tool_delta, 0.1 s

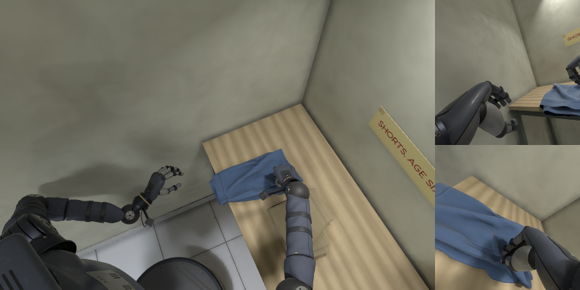R 140 1085 390, 0 100 4, -15 -4 99, 0, tips 15 38 126, 21 52 126, 3 49 127, -13 47 122, -28 49 109. L -248 1066 405, 71 57 42, -20 73 -65, 36, tips 15 -21 124, 21 -72 126, 4 -72 125, -13 -73 122, -28 -75 109. Base. Camera 1916, -8 89 46, 100 9 0

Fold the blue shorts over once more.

R500500500500500500501t505540479i498479490m502488493r500500500l500500500 L500500500500500500499t500501500i500499500m500499501r500500500l500500500 B500500500
